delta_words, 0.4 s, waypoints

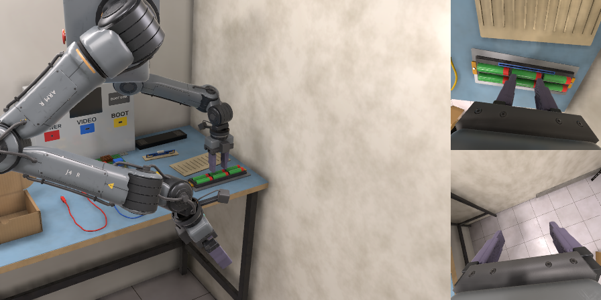R 21 766 992, 48 84 23, 39 3 -92, 94. L 26 920 1665, 2 100 1, 83 -2 56, 40. Base. Camera 969, 3 45 89, 100 -6 0

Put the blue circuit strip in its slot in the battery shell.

R left 1 L left 104 up 38 away 76 tipaway 15 cw 3 tipright 7 B500500500
